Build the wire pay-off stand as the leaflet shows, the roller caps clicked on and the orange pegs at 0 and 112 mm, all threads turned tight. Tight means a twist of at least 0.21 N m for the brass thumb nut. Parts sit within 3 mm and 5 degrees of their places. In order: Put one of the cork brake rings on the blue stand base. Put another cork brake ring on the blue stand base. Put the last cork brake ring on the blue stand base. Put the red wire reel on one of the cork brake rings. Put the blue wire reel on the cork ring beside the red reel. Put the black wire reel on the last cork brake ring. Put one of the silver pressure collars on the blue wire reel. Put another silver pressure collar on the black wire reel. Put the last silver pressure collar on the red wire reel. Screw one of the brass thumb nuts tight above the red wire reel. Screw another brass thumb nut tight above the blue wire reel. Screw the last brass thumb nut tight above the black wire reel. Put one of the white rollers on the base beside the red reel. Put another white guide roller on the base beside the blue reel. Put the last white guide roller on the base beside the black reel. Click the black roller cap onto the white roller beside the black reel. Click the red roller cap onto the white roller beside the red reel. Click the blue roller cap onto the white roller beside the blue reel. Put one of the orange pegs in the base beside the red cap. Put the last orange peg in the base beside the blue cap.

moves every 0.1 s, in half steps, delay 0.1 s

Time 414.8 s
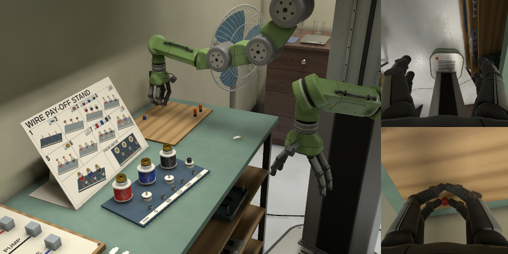C526 R468670655499600501441500419000t518494646i518507646m482514647r482487647e533609612 L576656483500600500426500567126t518574647i518426647m482426647r482574647e647607508

R504486389
R504486389
R504486389
R504486387
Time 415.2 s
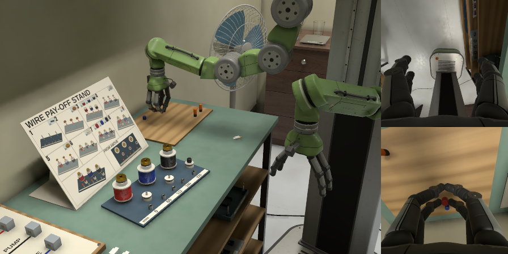C526 R468667631499600501441500419000t518494646i518507646m482514647r482487647e539615599 L576656483500600500426500567126t518574647i518426647m482426647r482574647e647607508

R504486387
R504484387
R504486389t500502499i500497499
R504486389
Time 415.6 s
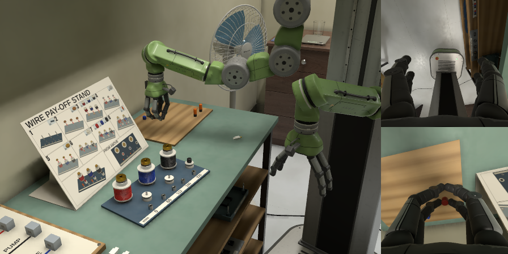C526 R469664607499600501441500419000t518494646i518507646m482514647r482487647e543616588 L576656483500600500426500567126t518574647i518426647m482426647r482574647e647607508

R504484387
R504484387
R504486389
R504486389
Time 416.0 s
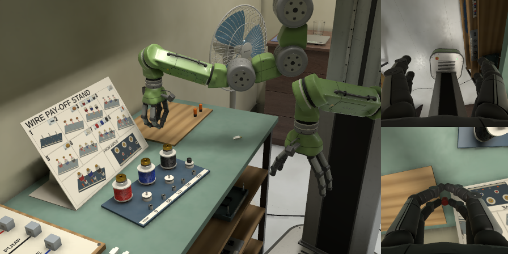C526 R469661580499600501441500419000t518494646i518507646m482514647r482487647e545613578 L576656483500600500426500567126t518574647i518426647m482426647r482574647e647607508

R504484389
R504484389
R504484389
R505484390
